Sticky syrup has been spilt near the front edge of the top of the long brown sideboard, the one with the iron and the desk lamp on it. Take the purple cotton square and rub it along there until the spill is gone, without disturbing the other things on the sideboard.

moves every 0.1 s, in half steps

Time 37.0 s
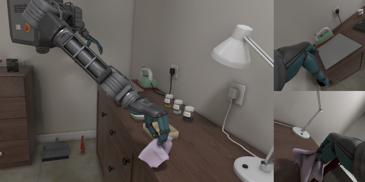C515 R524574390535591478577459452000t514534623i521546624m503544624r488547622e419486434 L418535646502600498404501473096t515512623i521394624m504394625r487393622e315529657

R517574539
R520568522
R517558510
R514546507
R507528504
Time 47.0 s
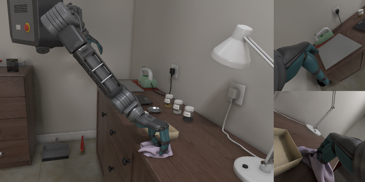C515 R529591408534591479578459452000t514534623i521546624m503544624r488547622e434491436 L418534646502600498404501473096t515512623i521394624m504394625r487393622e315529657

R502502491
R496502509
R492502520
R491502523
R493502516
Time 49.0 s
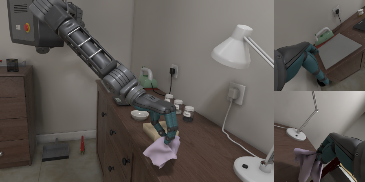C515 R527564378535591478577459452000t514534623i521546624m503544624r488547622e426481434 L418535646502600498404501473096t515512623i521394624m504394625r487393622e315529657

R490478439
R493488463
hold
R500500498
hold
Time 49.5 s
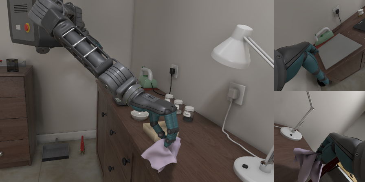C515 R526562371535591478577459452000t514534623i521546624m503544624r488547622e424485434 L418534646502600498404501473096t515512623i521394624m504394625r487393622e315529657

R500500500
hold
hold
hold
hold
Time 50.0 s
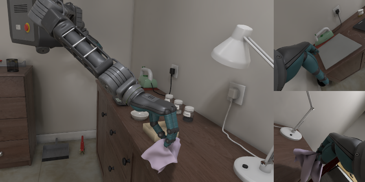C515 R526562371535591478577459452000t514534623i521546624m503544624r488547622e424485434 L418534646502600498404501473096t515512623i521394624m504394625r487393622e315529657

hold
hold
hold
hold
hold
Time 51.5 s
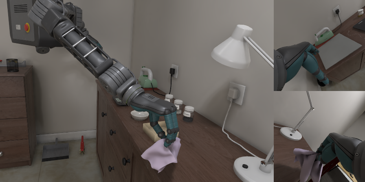C515 R526562371535591478577459452000t514534623i521546624m503544624r488547622e424485434 L418534646502600498404501473096t515512623i521394624m504394625r487393622e315529657

hold
hold
hold
hold
hold
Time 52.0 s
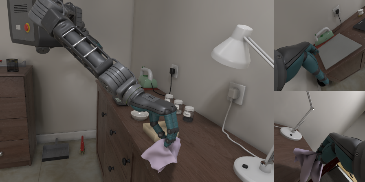C515 R526562371535591478577459452000t514534623i521546624m503544624r488547622e424485434 L418534646502600498404501473096t515512623i521394624m504394625r487393622e315529657

hold
hold
R495506524
R489512550
R485518567
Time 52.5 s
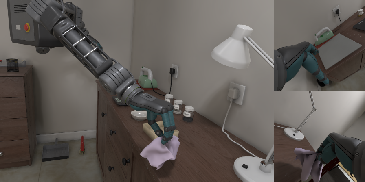C515 R524564378535591478577459452000t514534623i521546624m503544624r488547622e423482434 L418534646502600498404501473096t515512623i521394624m504394625r487393622e315529657

R485522575
R487532577e500480500
R494542571
R504556559
R513566544
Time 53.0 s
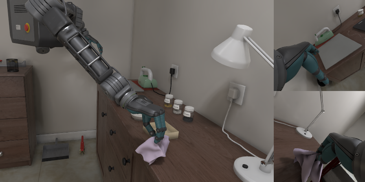C515 R523576396535591478577458452000t514534623i521546624m503544624r488547622e423480434 L418534646502600498404501473096t515512623i521394624m504394625r487393622e315529657

R518568531
R519560518e528544506
R517550510e524540507
R514540505e516536507
R505524503
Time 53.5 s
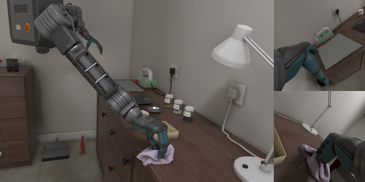C515 R527590400535591478577459452000t514534623i521546624m503544624r488547622e428493435 L418535646502600498404501473096t515512623i521394624m504394625r487393622e315529657

hold
R500500500
hold
hold
R501500506
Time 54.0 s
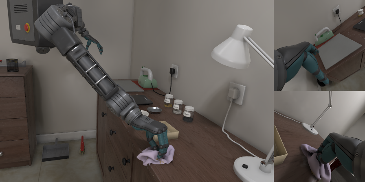C515 R527590400535591478577459452000t514534623i521546624m503544624r488547622e429494436 L418534646502600498404501473096t515512623i521394624m504394625r487393622e315529657

R503500512
R506502507
R509502496
R511502487
R511502487
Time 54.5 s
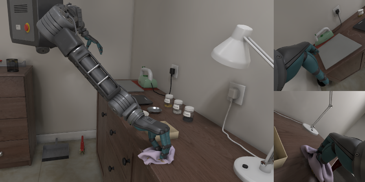C515 R529590400535591478577459452000t514534623i521546624m503544624r488547622e430494436 L418534646502600498404501473096t515512623i521394624m504394625r487393622e315529657

R508502498
R503502512
R500502518
R500502518
R506502507
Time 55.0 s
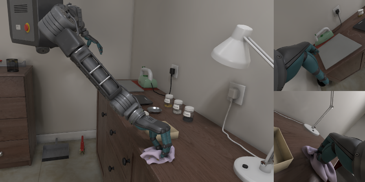C515 R530591403535591478577459452000t514534623i521546624m503544624r488547622e431494436 L418534646502600498404501473096t515512623i521394624m504394625r487393622e315529657

R510502491
R513502485
R513502485
R508502498
R503500514
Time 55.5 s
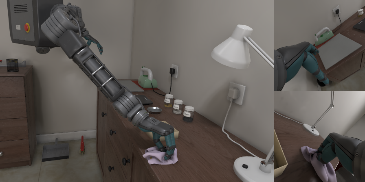C515 R533591401535591478577459452000t514534623i521546624m503544624r488547622e433496437 L418535645502600498404501473096t515512623i521394624m504394625r487393622e315529657

R499502523
R499502523
R504502507
R510502491
R514502482
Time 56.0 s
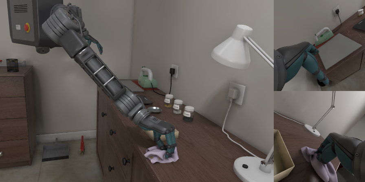C515 R534591403535591478577459452000t514534623i521546624m503544624r488547622e434495437 L418534646502600498404501473096t515512623i521394624m504394625r487393622e315529657

R514502480
R509502496
R503500514
R500502525
R498502527
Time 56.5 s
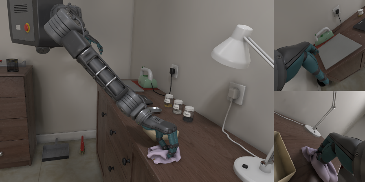C515 R536591405535591478577459452000t514534623i521546624m503544624r488547622e436496437 L418535646502600498404501473096t515512623i521394624m504394625r487393622e315529657

R502502510
R510502489
R509502488
hold
hold
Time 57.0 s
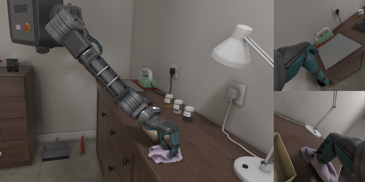C515 R537591404535591478577459452000t514534623i521546624m503544624r488547622e437496438 L418534646502600498404501473096t515512623i521394624m504394625r487393622e315529657

R502476491
R505448478
R505424460
R498416449
R484424434
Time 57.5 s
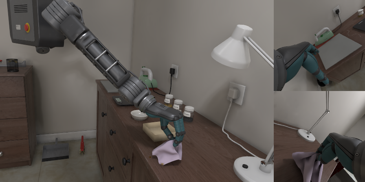C515 R537574395535591478577459452000t514534623i521546624m503544624r488547622e435485436 L418534646502600498404501473096t515512623i521394624m504394625r487393622e315529657

R471438421
R460452411
R457462412
R462470425
R470478441
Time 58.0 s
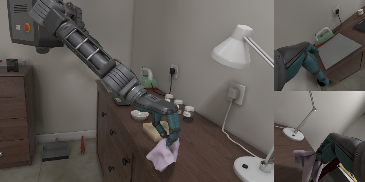C515 R527563373535591478577459452000t514534623i521546624m503544624r488547622e425484434 L418535646502600498404501473096t515512623i521394624m504394625r487393622e315529657

R484488467
hold
hold
hold
hold
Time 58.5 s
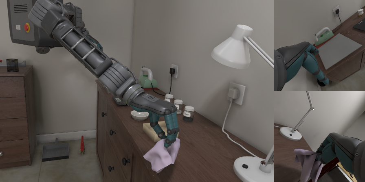C515 R526562370535591478577459452000t514534623i521546624m503544624r488547622e424486434 L418534646502600498404501473096t515512623i521394624m504394625r487393622e315529657

hold
hold
hold
hold
hold
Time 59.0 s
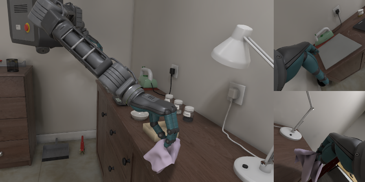C515 R526562370535591478577459452000t514534623i521546624m503544624r488547622e424486434 L418534646502600498404501473096t515512623i521394624m504394625r487393622e315529657

hold
hold
hold
hold
hold
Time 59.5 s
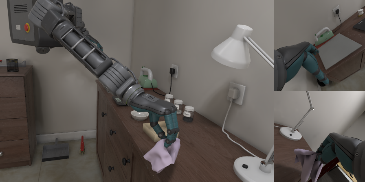C515 R526562370535591478577459452000t514534623i521546624m503544624r488547622e424486434 L418534646502600498404501473096t515512623i521394624m504394625r487393622e315529657

hold
hold
hold
R498506525
R498516552
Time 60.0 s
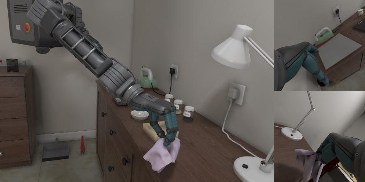C515 R526563372535591478577459452000t514534623i521546624m503544624r488547622e423485434 L418535645502600498404501473096t515512623i521394624m504394625r487393622e315529657

R496524569e495470497
R496530577e500474498
R498536579
R495546575
R493556567
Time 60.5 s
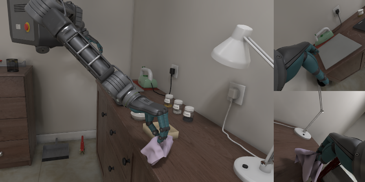C515 R524573394535591478577459452000t514534623i521546624m503544624r488547622e422481434 L418535646502600498404501473096t515512623i521394624m504394625r487393622e315528657

R493560559
R495560548
R497556538500500502500e517528502
R497548530e531512503
R499538521e521514503
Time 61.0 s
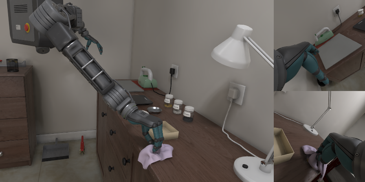C515 R523588405535591478578459452000t514534623i521546624m503544624r488547622e425489435 L418534646502600498404501473096t515512623i521394624m504394625r487393622e315529657

R498522511e509512502
R499510502500500500500e504504501
R500500498
hold
hold
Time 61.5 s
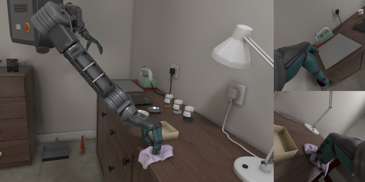C515 R523590406535591478578459452000t514534623i521546624m503544624r488547622e426491435 L418535646502600498404501473096t515512623i521394624m504394625r487393622e315528657

hold
R499500504
R496502511
R496502511
R500502502
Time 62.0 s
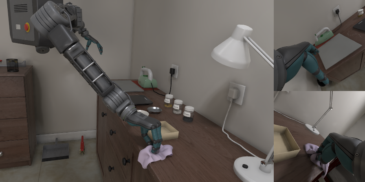C515 R523590407535591478578459452000t514534623i521546624m503544624r488547622e426491435 L418535646502600498404501473096t515512623i521394624m504394625r487393622e315528657

R503500493
R504500491
R503502495
R499502506
R495500515
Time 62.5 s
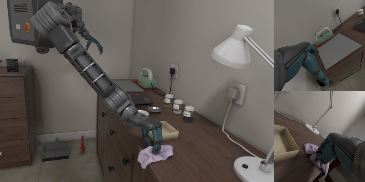C515 R523590407535591478578459452000t514534623i521546624m503544624r488547622e426491435 L418534646502600498404501473096t515512623i521394624m504394625r487393622e315528657

R494502518
R497502513
R500502500
R504500493
R505500488
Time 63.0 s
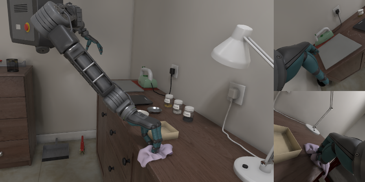C515 R523590408535591478578459452000t514534623i521546624m503544624r488547622e426491435 L418534646502600498404501473096t515512623i521394624m504394625r487393622e315528657

R503502493
R497502507
R494502518
R494502520
R495502514
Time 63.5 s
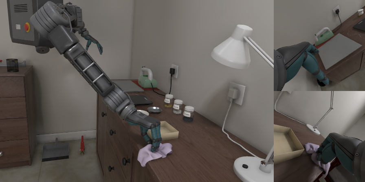C515 R522591411535591478578459452000t514534623i521546624m503544624r488547622e426491435 L418534646502600498404501473096t515512623i521394624m504394625r487393622e315528657

R500502502
R504502491
R505500486
hold
R499502504
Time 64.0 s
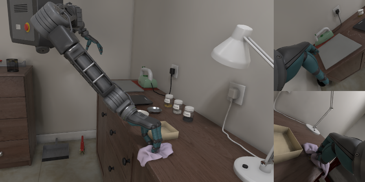C515 R523591409535591478578459452000t514534623i521546624m503544624r488547622e426491435 L418535646502600498404501473096t515512623i521394624m504394625r487393622e315528657

R496502517
R493502522
R494502518
R500502502
R503502493
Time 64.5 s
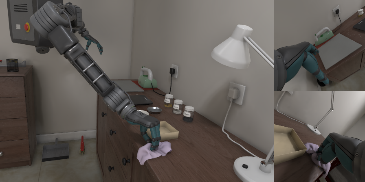C515 R522591412535591478577459452000t514534623i521546624m503544624r488547622e425491435 L418534646502600498404501473096t515512623i521394624m504394625r487393622e315528657

R503500493
hold
R500502498
hold
R500500500
